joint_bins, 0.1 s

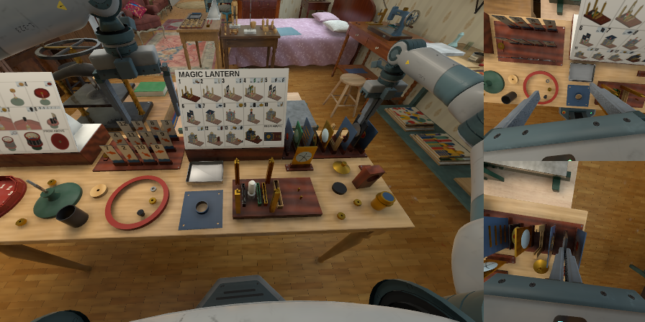R joints 86 51 -79 55 -97 95 6, 707 -569 151, 0 -1 -100, -4 -100 1, 5. L joints 105 41 -85 103 -76 101 -107, 584 217 309, 0 0 -100, 18 -98 0, 128. Torso joints 694. Base. Camera 134 -8 608, 65 -5 -76, -8 -100 0

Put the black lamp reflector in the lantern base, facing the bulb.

136 127 129 127 128 136 124 0 128 128 128 128 128 128 128 255 128 128 128 128
